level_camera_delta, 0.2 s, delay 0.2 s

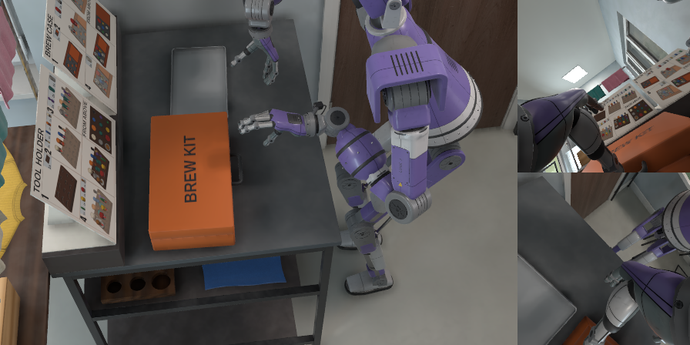R -48 1540 1476, -56 79 -26, 80 60 10, 96, tips 15 -12 123, 21 106 124, 4 106 125, -12 107 121. L -34 1538 1238, -81 57 -12, 57 82 8, 96, tips 15 12 123, 21 -104 125, 4 -106 126, -13 -107 122. Base. Camera 2507, -1 81 58, 100 2 0

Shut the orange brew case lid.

R500500500500500500499t500500501i500500500m500500500r500500500 L500502500t500500501i500498500m500500500r500500500 B500500500
